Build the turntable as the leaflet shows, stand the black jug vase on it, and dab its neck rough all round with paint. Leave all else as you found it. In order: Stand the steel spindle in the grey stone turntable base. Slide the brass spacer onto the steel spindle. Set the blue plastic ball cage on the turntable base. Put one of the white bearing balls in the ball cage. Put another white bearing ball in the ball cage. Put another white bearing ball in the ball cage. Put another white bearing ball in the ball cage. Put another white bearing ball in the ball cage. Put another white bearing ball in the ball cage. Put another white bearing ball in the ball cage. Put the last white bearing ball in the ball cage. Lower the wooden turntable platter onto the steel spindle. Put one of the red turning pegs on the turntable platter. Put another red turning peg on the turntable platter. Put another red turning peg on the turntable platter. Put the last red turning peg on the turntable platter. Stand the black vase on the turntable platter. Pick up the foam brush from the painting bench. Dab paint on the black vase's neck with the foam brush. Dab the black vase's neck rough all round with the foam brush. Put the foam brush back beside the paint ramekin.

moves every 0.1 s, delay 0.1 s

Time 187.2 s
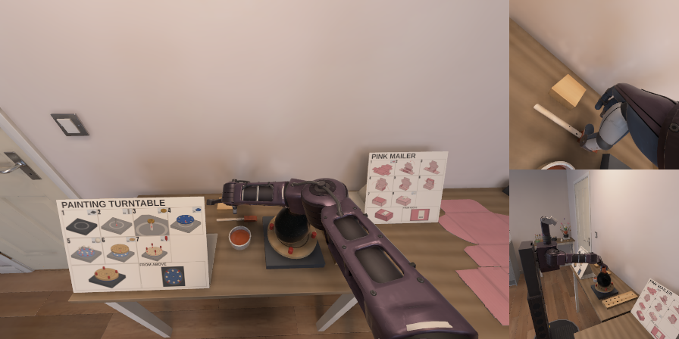C538 R480641362500600500500500600018t514518590i514561591m505537562r491534555l482533550e536572308

done
